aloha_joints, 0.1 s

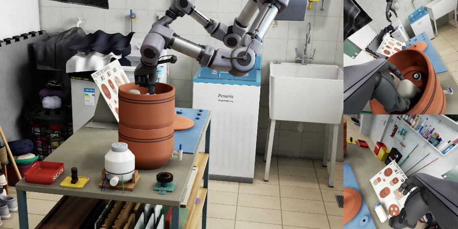R joints 17 27 112 38 -90 -7, 531 -350 385, 0 0 -100, 94 35 0, 66, tips 15 6 125, 24 87 126, 5 87 126, -11 40 66, -27 38 59. L joints 23 28 89 63 -97 -63, 514 347 296, 0 0 -100, -31 95 0, 30, tips 14 -15 124, 23 -75 126, 5 -45 62, -12 -43 55, -28 -40 51. Torso joints 743. Base. Camera 344 2094 754, 5 -96 -29, -100 -5 2
[0.399, 0.481, 1.546, 1.095, -1.697, -1.106, 0.32, 0.014, -0.015, 0.124, 0.023, -0.075, 0.126, 0.005, -0.045, 0.062, -0.012, -0.043, 0.055, -0.028, -0.040, 0.051, 0.304, 0.472, 1.951, 0.658, -1.566, -0.116, 0.69, 0.015, 0.006, 0.125, 0.024, 0.087, 0.126, 0.005, 0.087, 0.126, -0.011, 0.040, 0.066, -0.027, 0.038, 0.059, 0.743, 0.000, 0.000, 0.000]

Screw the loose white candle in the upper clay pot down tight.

[0.261, 0.512, 1.733, 0.977, -1.486, -0.699, 0.32, 0.014, -0.016, 0.124, 0.023, -0.076, 0.126, 0.005, -0.044, 0.063, -0.012, -0.043, 0.056, -0.027, -0.040, 0.051, 0.303, 0.473, 1.952, 0.658, -1.566, -0.116, 0.69, 0.015, 0.006, 0.125, 0.024, 0.087, 0.126, 0.005, 0.088, 0.126, -0.011, 0.040, 0.066, -0.027, 0.037, 0.059, 0.743, 0.000, 0.000, 0.000]
